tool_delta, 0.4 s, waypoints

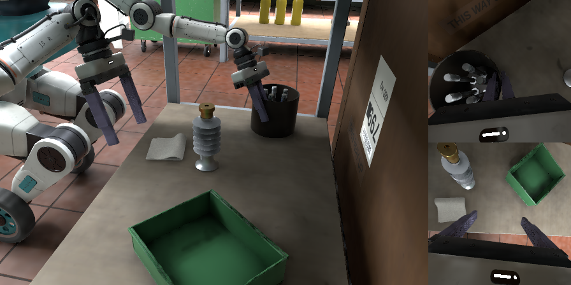R -200 399 707, 30 93 -21, -26 -13 -96, 128. L 169 508 980, 37 87 -31, -64 0 -77, 11. Camera 580, 0 53 85, 100 -1 0

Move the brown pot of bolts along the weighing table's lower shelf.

R500500499500500500500 L520499467501500500490
